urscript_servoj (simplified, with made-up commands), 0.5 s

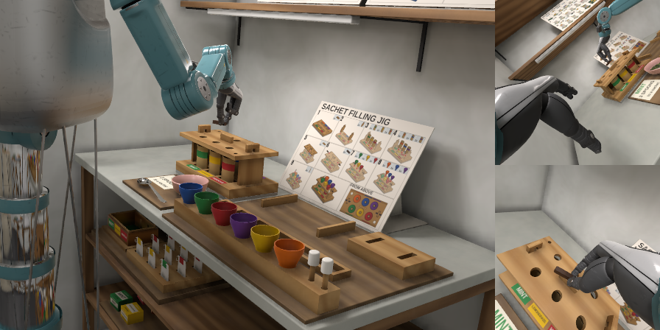R joints 10 26 -3 102 16 -72 37, 486 -334 199, 8 19 -98, 91 -42 -1, 0, tips 15 37 125, 16 57 126, 7 44 65. L joints 17 31 -28 97 81 -41 -50, 464 101 231, 27 -44 -86, -45 73 -51, 96, tips 15 12 123, 21 -106 124, 4 -106 125. Torso joints 524. Base. Camera -1029 -821 495, 93 25 -26, 28 -96 7
right: servoj([0.1804, 0.4478, -0.0564, 1.7873, 0.2804, -1.2641, 0.6535])
right: rq_move(255)
right: set_thumb([0.015, 0.037, 0.125])
right: set_index([0.016, 0.057, 0.126])
right: set_middle([0.007, 0.044, 0.065])
left: servoj([0.2969, 0.5486, -0.4904, 1.6966, 1.4109, -0.7212, -0.8754])
left: rq_move(0)
left: set_thumb([0.015, 0.012, 0.123])
left: set_index([0.021, -0.106, 0.124])
left: set_middle([0.004, -0.106, 0.125])
set_torso([0.524])
set_base([0.000, 0.000, 0.0000])

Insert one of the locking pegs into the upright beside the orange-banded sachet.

right: servoj([0.3584, 0.2078, -0.1734, 1.4908, -0.1099, -1.2209, 0.9388])
right: rq_move(254)
right: set_thumb([0.016, 0.045, 0.123])
right: set_index([0.017, 0.050, 0.124])
left: servoj([0.2962, 0.5485, -0.4905, 1.6983, 1.4103, -0.7208, -0.8746])
set_base([0.000, 0.000, 0.0001])
